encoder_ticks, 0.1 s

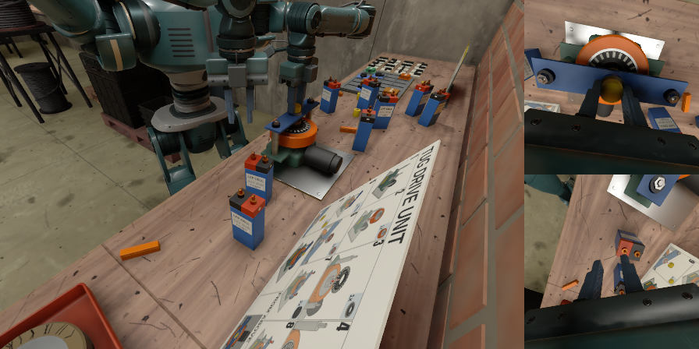R joints 121 24 -111 110 -65 75 110, 382 -57 1083, 0 0 -100, 54 84 1, 27. L joints 88 48 -82 131 -87 96 -84, 331 155 1033, 1 0 -100, -24 97 0, 31. Torso joints 440. Base. Camera 789 -303 1315, -62 46 -64, 59 80 1
3429,2323,789,3302,1310,2898,3298,27,3044,2598,1119,3534,1054,3140,1096,31,440,0,0,2048

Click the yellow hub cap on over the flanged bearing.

3430,2323,790,3301,1311,2899,3297,27,3042,2598,1119,3533,1057,3140,1094,0,439,0,0,2048
